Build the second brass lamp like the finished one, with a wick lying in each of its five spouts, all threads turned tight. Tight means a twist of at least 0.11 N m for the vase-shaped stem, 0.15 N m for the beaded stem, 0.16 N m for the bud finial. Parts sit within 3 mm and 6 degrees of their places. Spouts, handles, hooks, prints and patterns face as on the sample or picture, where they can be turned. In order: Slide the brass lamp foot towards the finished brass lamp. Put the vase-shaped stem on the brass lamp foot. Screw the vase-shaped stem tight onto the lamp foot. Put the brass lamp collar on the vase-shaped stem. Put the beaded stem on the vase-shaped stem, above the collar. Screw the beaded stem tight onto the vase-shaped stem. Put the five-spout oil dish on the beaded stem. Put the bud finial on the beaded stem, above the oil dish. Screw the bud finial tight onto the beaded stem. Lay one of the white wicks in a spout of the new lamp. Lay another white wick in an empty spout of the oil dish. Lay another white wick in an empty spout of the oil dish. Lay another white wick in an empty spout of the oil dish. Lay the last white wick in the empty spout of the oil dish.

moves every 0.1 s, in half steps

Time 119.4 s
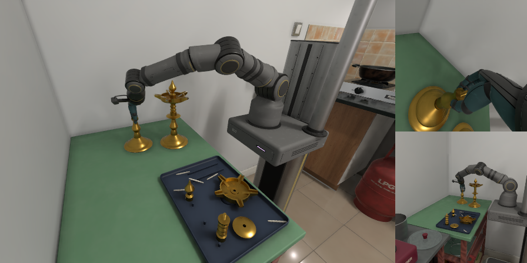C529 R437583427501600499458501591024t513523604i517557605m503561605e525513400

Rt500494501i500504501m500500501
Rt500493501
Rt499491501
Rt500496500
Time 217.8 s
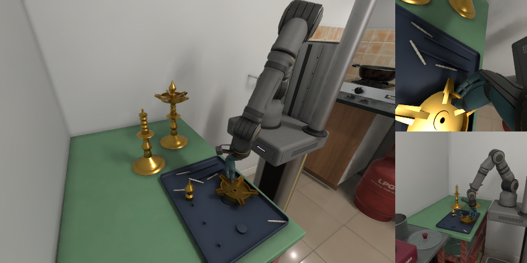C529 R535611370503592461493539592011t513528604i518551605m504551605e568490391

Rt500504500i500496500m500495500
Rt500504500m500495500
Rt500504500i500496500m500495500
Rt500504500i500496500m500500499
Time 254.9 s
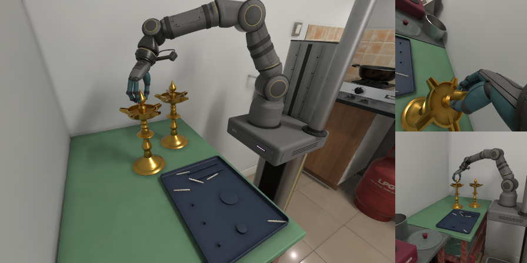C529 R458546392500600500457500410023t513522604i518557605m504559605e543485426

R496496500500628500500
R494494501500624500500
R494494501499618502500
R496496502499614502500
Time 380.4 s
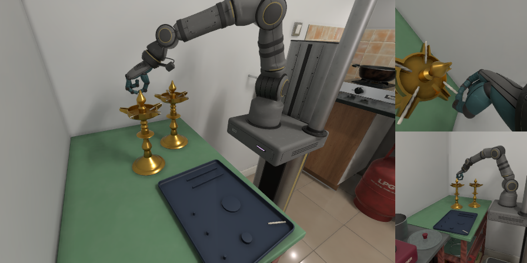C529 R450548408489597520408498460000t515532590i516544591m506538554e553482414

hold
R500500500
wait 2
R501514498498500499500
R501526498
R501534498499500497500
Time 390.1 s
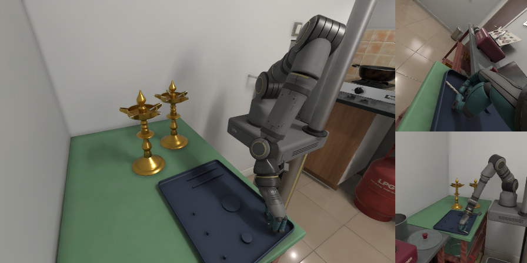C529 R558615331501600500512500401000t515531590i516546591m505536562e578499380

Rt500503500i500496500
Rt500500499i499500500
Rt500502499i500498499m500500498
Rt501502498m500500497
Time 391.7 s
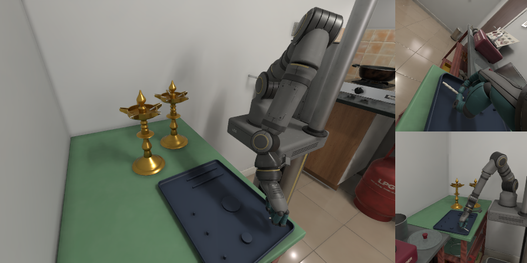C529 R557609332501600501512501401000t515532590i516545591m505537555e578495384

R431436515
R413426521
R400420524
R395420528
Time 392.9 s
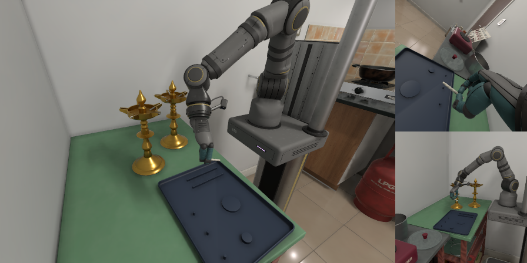C529 R509573346501600500511500401000t515532590i516545591m505537555e563484400

R396430548
R395430549
R396432552
R395432554e448526493
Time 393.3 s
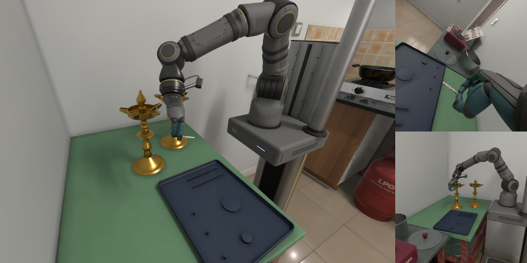C529 R489559356501600500511500401000t515532590i516545591m505537555e556487400

R398434556501502503500e444528495
R399436559500502504500e441530500
R399438561499500509500e439530511
R400442564499500513500e438530520
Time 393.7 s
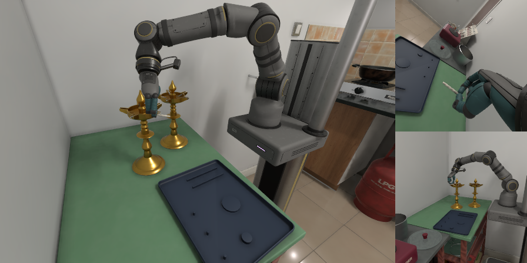C529 R472548365498600500511501401000t515532590i516545591m505537555e545492400

R400444567496500517500e438532527
R402448572497500519500
R401458577497500519500
R402470580497500519500
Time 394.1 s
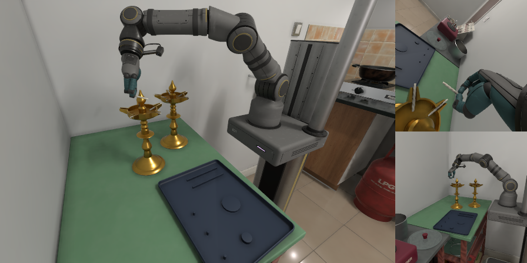C529 R455540378487599499511500401000t515532590i516545591m505537555e534498405

R408496581497500519500
R417522578496500517500
R443546559498500515500
R467556536498500511500
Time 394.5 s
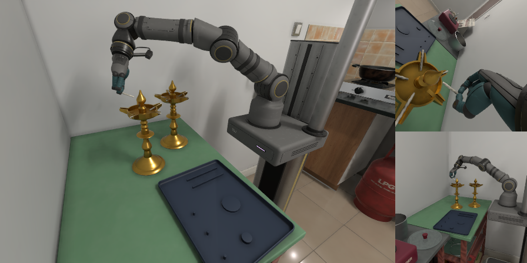C529 R441544390478598497511500401000t515532590i516545591m505537555e524506413

R489544514
hold
hold
hold
hold
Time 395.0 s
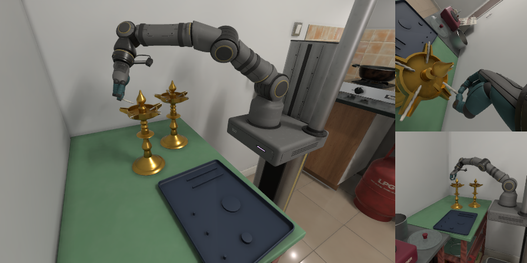C529 R441548391476597497511500401000t515532590i516545591m505537555e524506413

R498512499499500497500
R497526498500502496500
R497536498499502494500
R498534499499500494500
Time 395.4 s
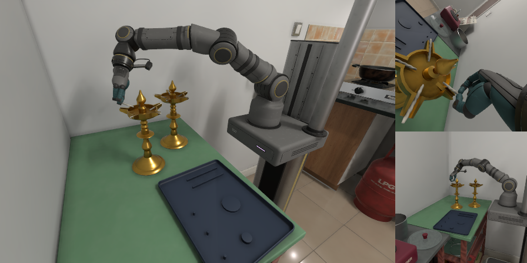C529 R440551390478598497510499401000t515532590i516545591m505537555e523507413

R500528500
R500518500501500498500
R500510500
hold
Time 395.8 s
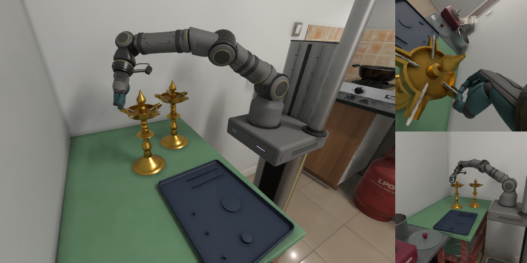C529 R440556390480598497510499401000t515532590i516545591m505537555e522509413

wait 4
R500500500
R502500501
Re500504493
hold
R500500500
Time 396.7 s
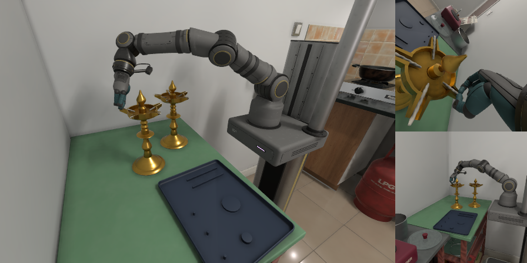C529 R441556390480598497510499401000t515532590i516544591m505537555e522509412

hold
hold
Rt500502499i500497498
R500500500499500497500t500501500i500499500
Rt500499500i500501500
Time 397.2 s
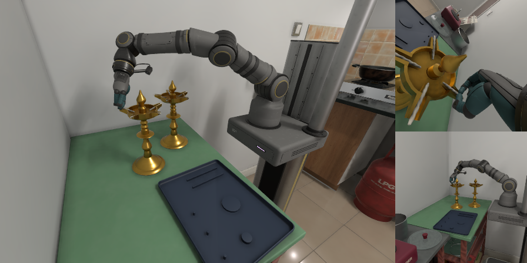C529 R441556390479598497510499401000t515532590i516544591m505537555e522509412

Rt500498500i500502500
R500498500501500498500t500498500i500503500
R500494500t500497500i500503500
R502484501501500498500t500494500i499508500m500500502
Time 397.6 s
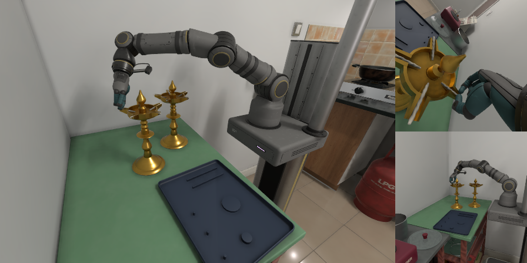C529 R441556390481598497510499401000t515530590i516547591m505537555e522510412

R502474501t499489500i498512500m500499504
R503464502t499489501i498512500m500499506
R505458503t499493501m500500505
R511446509t500497500
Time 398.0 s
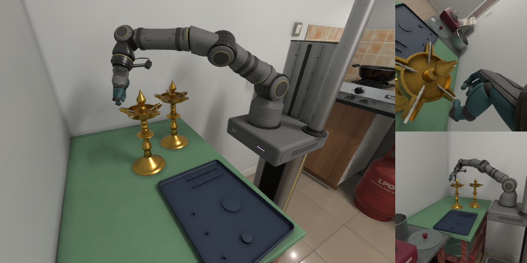C529 R441550390481598497510499401017t514519591i514560591m505536560e522509413

R517432514m500500502
R525412521
R528404523
R527410522
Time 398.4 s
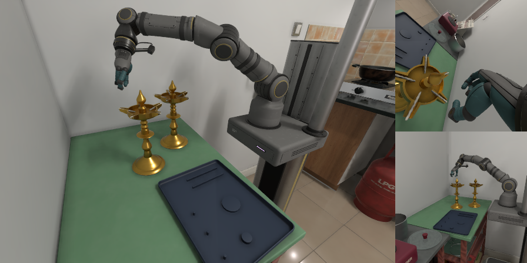C529 R445537393481598497510499401018t514518590i514561591m505536562e525504415

R520428517
R512456510
hold
hold
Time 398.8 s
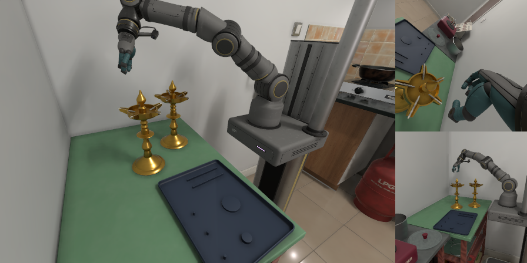C529 R447528395481598498510499401018t514518590i514561591m505536562e526502418

hold
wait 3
R503502492499510497500t500505500i500495500
R505504482499520494500
R507508471500532493500
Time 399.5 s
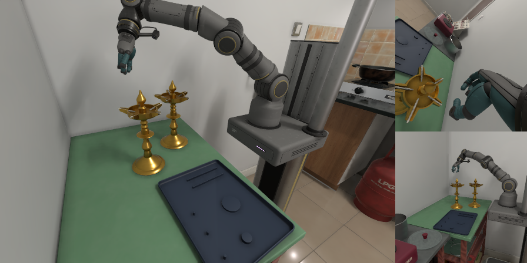C529 R448528393483599498504499400012t514522591i514557591m505536562e527500416

R505512465499540490500i500495500e536474459
R505514465499546490500e540476456
R504514467498548489500t501502500i501495500e537478460
R505514470498548489500t501502500i501495500
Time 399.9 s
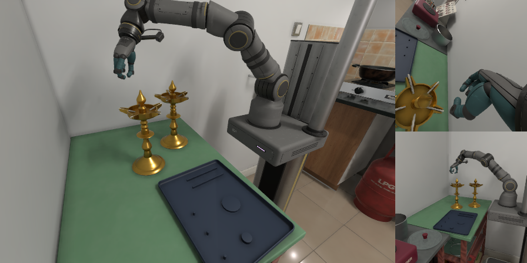C529 R449531388489599501477499403007t515524591i515552592m505536562e533496409

R504514472498548489500t500503500i500495500
R504514472498548489500t500503500i500495500
R504514472495548490500t500503500i501495500
R504514474495548490500t500503500i501495500
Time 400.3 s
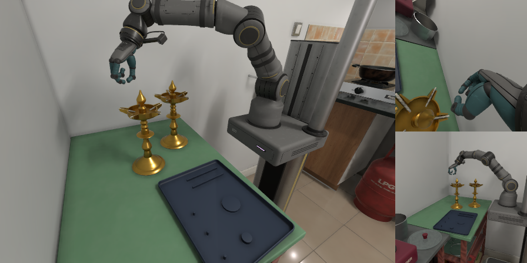C529 R450533383496600501451499413001t515527591i516546592m505536562e539493405

R504516474494548491500t500503500i501495500
R505516477494548491500t500504500
R505516477493546493500t500504500
R504518479491546492500t500505500e530500472
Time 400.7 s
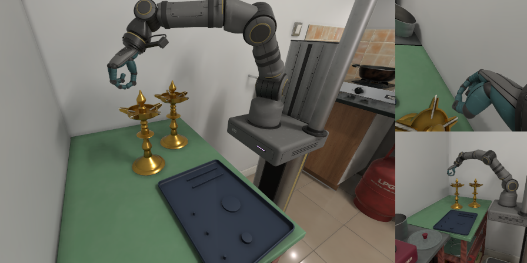C529 R451536378501600497429499430000t515531591i516543592m505536562e545492401

R502518478491548492500t500505500
R502520478491548492500t500505499
R503520481492548495500t500502498i500497498
R505522482492548495500t500502498m500500498
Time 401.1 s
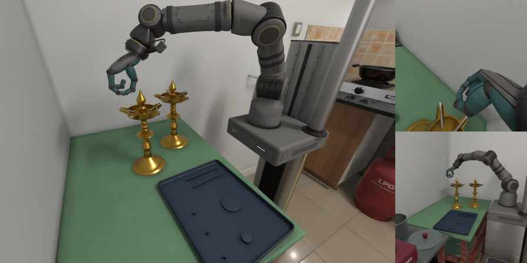C529 R452539375504600492413499450000t514534591i516543592m505536562e549492396

R505524482489548495500m500500497
R504526483489548495500
R502528485488546497500m500500498
R504530486489546498500m500500498
